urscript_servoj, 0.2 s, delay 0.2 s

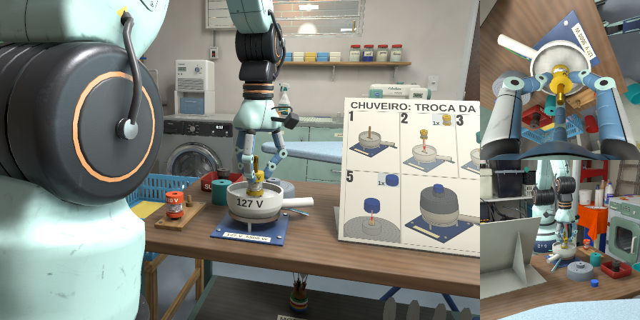R joints -10 9 118 -3 42 -122, 381 70 911, 0 0 -100, -69 72 0, 28, tips 0 -21 145, 20 12 145, -18 12 145. Torso joints 208. Base. Camera -176 -263 1079, 81 54 -21, 56 -83 2
servoj([-0.1787, 0.1648, 2.0589, -0.0503, 0.7383, -2.1226])
rq_move(205)
set_thumb([0.000, -0.021, 0.145])
set_index([0.020, 0.012, 0.145])
set_middle([-0.018, 0.012, 0.145])
set_torso([0.208])
set_base([0.000, 0.000, 0.0000])

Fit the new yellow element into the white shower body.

servoj([-0.1775, 0.2050, 2.0677, -0.0534, 0.6889, -2.1194])
rq_move(232)
set_thumb([0.000, 0.011, 0.124])
set_index([-0.020, -0.011, 0.110])
set_middle([0.021, -0.014, 0.111])
